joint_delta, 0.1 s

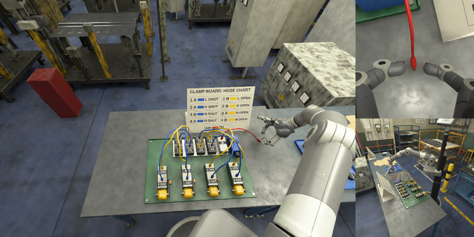R joints -2 70 -4 56 9 82 -64, 728 127 73, -18 43 -88, 90 43 3, 28, tips 0 -27 157, 30 125 157, 0 25 160, -30 124 157. Torso joints 893. Base. Head 39 52. Camera -1 206 895, 48 39 -78, 63 -77 0

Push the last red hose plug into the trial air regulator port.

R499517505499512474503501t500500500m500500500r500500500 B500500500 E499500
